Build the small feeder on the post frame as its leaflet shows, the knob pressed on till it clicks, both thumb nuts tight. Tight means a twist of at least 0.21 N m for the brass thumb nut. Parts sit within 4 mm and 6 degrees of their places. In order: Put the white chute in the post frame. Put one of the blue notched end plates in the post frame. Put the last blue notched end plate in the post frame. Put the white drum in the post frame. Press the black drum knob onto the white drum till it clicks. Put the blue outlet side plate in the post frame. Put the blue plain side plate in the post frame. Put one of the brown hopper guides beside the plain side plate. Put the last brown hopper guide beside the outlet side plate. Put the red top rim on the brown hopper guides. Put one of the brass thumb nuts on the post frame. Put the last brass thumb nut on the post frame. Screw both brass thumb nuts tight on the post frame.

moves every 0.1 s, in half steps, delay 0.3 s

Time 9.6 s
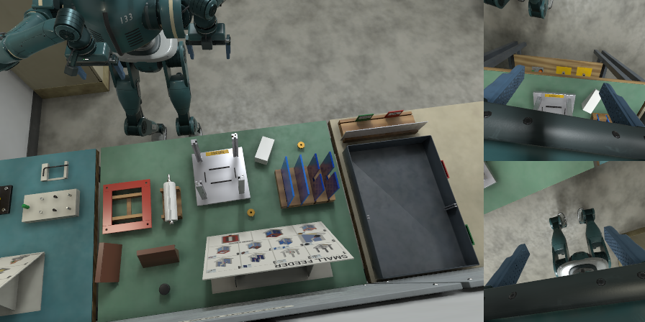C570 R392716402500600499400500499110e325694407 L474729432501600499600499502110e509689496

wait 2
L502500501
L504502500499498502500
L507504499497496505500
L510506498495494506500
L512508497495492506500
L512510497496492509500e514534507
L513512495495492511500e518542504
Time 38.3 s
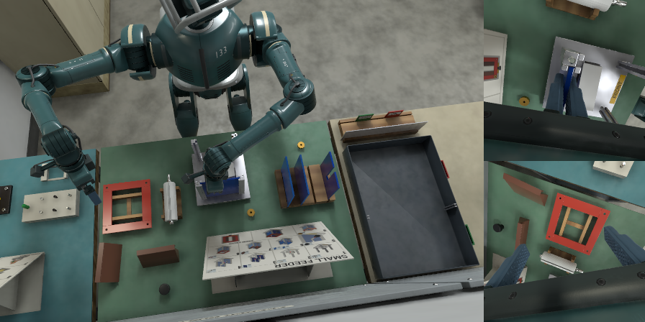C570 R386736317495597475438516577110e349706390 L474764328482598496483501599006e542704378

L499498502500500500518
hold
L500500500
hold
hold
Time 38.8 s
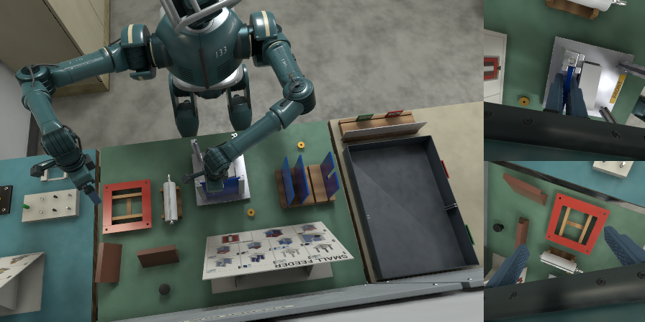C570 R386735318495597475438516577110e349706390 L474764328482598496483501599011e542704378

hold
L501472503
L500442504
L502410501500496500500
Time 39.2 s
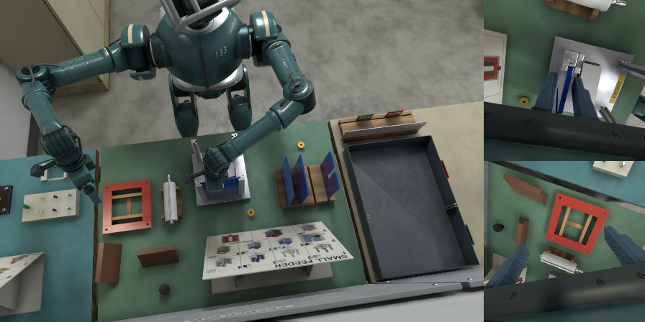C570 R386735318495597475438516577110e349706390 L474764328482598496483501599024e542704378

L507398500501492498508
L520408498501486498500
L540432500501480498500
L574458499502472497500
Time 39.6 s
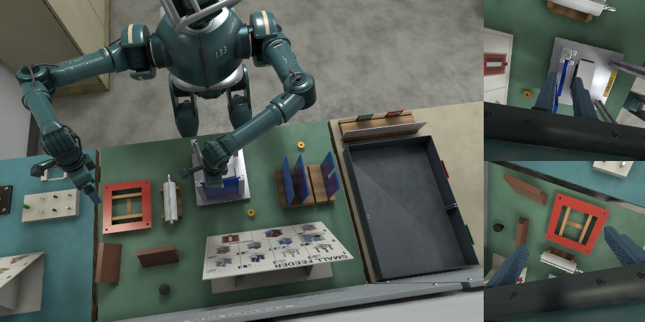C570 R386735318495597475438516577110e349706390 L475750329482598496481500598024e541700380

L603476501504464498500
L622494501504456498500e578486542
L629506501502450497500
L630512504500442496500
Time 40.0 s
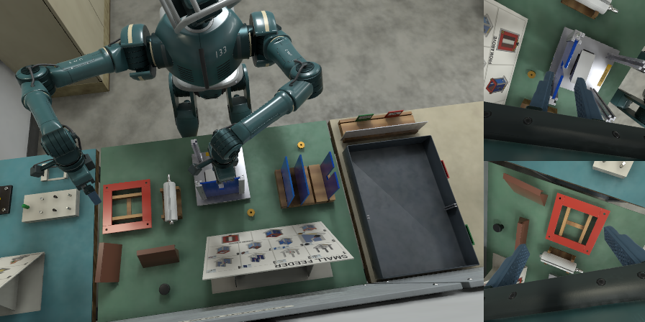C570 R386735318495597475438516577110e349706390 L486737329484599494465500594032e545693384

L632516505502438497500
L631520502502436497500
L631522502499434497500
L628524503498436499500e555510549
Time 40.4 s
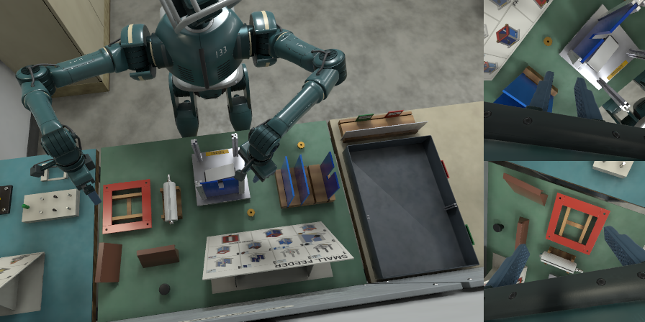C570 R386735318495597475438516577110e349706390 L512739330489599490433500574032e562691393

L628526503498438499500e550512548
L629526501497444498500e545516545
L629526501496448500500e540520542
L629522501496454500500
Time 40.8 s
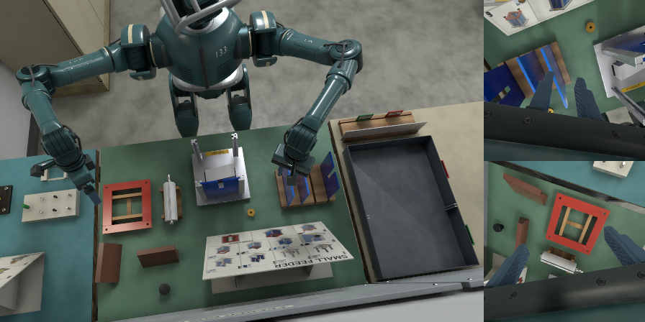C570 R386735318495597475438516577110e349706390 L539743331494599486407500536032e575694403

L627518502497460501500
L603512501497470501500
L578508500497478501500
L540502500498488499500
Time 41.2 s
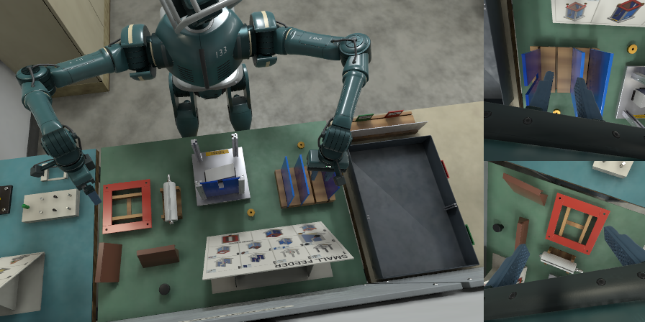C570 R386735318495597475438516577110e349706390 L566748331500598482400500500032e584698412

hold
hold
hold
L501522503
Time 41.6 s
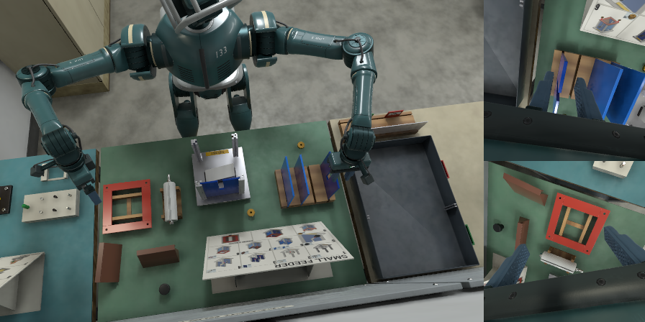C570 R386735318495597475438516577110e349706390 L580750332502598481401499487032e587701416

L498546506498498499500
L500564507
L500566504e508516503
L499556502
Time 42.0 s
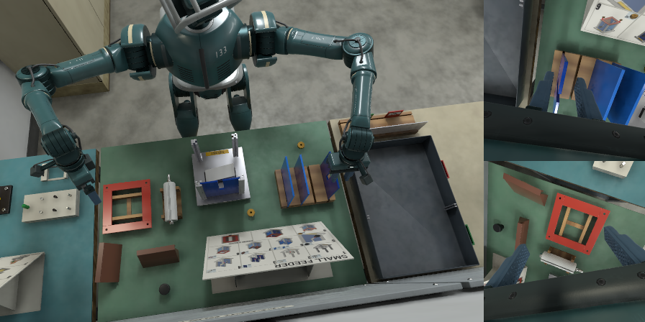C570 R386735318495597475438516577110e349706390 L580753332502598481401500487032e587702416

L498540499
L500522500
hold
hold
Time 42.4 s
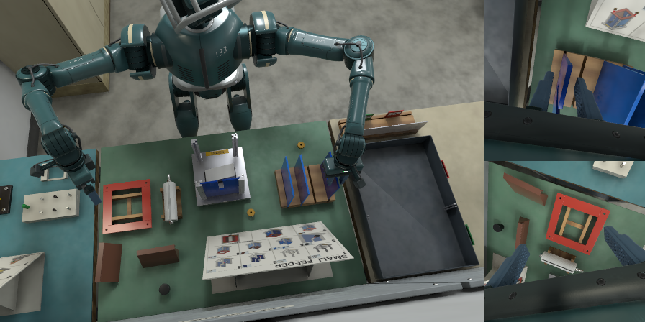C570 R386735318495597475438516577110e349705390 L580765332503598481401500486032e589705417

L498498499500500500468
hold
hold
hold
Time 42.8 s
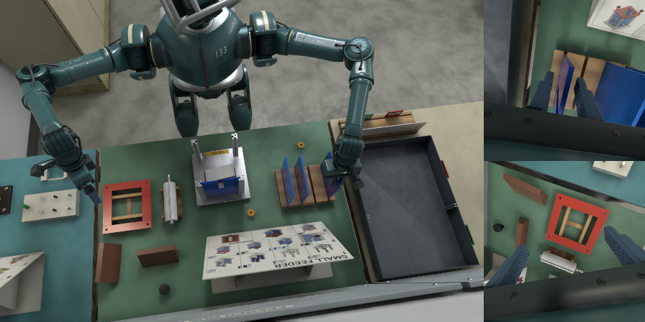C570 R386735318495597475438516577110e349706390 L580767333503598481401500486032e589706417

hold
hold
hold
hold
